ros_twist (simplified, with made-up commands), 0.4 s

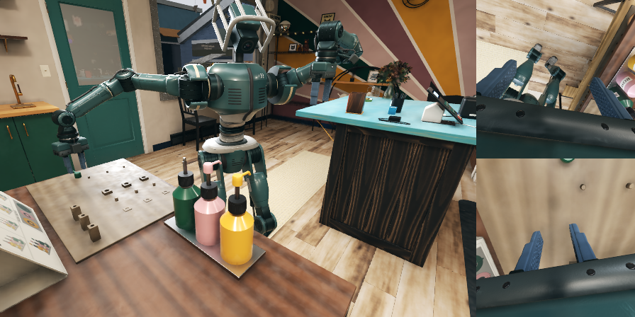R -39 -704 893, 1 -1 -100, -60 80 -1, 41. L 400 142 1194, 0 0 -100, 47 -88 0, 110. Base. Camera 1031 -466 1307, -84 39 -38, 42 91 2

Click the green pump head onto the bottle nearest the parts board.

right_twist: {linear: {x: -0.208, y: -0.036, z: -0.054}, angular: {x: 0.00, y: 0.00, z: -0.41}}
right_gripper: {position: 0.041}
left_twist: {linear: {x: 0.000, y: 0.000, z: 0.000}, angular: {x: 0.00, y: 0.00, z: 0.00}}
left_gripper: {position: 0.110}
cmd_vel: {linear: {x: 0.000, y: 0.000}, angular: {z: 0.000}}
